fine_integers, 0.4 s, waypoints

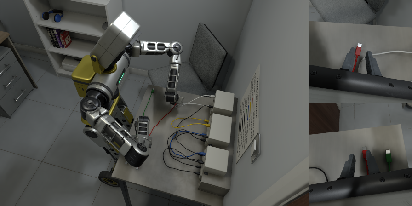R 278 -238 69, 9 -64 -76, -99 -15 0, 27. L 385 245 57, 13 63 -77, 98 -20 0, 27. Base. Camera 493 -754 1285, -16 59 -79, 96 28 1
27802,-23799,6882,19619,-16927,7176,2675,38493,24473,5701,-20198,-16454,-7301,2674,0,0,0

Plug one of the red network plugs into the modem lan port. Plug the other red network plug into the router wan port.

27050,-24242,5984,19158,-17357,7028,2675,38495,24491,5702,-20226,-16445,-7283,2674,-6,-3,-1
